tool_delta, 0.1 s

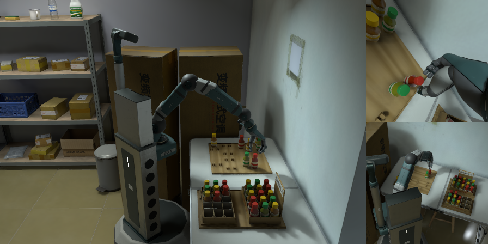R 411 941 1665, -15 97 -19, 98 17 10, 37, tips 15 20 124, 21 73 125, 4 73 125. Base. Camera 1063, -1 41 91, 100 2 0

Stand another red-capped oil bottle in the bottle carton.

R502502510500500500501t500500500i500501500m500500500 B500500500
